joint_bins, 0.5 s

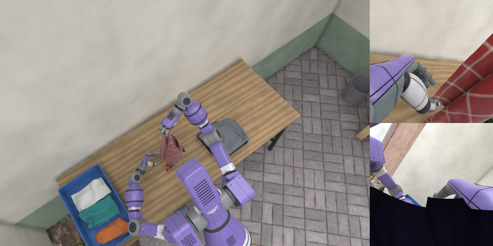R joints 122 15 -26 51 109 -109 -46, 520 -55 538, -6 42 -90, -21 88 43, 0, tips 15 54 119, 23 55 126, 4 55 126, -13 48 122. L joints 71 40 -49 87 104 -43 19, 560 41 169, -26 -83 -50, -96 29 0, 33, tips 15 -25 124, 21 -72 126, 4 -74 125, -13 -74 122. Torso joints 425. Base. Camera -80 186 1983, 37 -22 -90, -60 -80 -5

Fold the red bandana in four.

128 128 128 128 128 128 128 0 128 128 128 128 128 128 128 128 128 128 128 128 128 122 119 134 114 139 141 97 127 134 129 128 125 128 128 127 129 128 128 128 128 128 128 128
